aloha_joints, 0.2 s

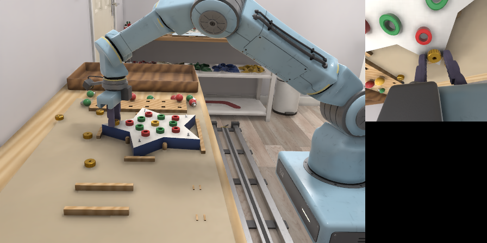R joints -9 54 -43 79 18 73 133, 648 -147 822, 0 0 -100, 23 97 0, 31. Torso joints 409. Base. Camera 497 737 1181, -4 -92 -38, -100 3 3
[-0.159, 0.935, -0.751, 1.382, 0.312, 1.278, 2.314, 0.44, 0.409, 0.000, 0.000, 0.000]

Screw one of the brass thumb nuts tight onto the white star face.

[-0.091, 0.909, -0.617, 1.349, 0.207, 1.241, 1.938, 0.44, 0.409, 0.000, 0.000, 0.000]
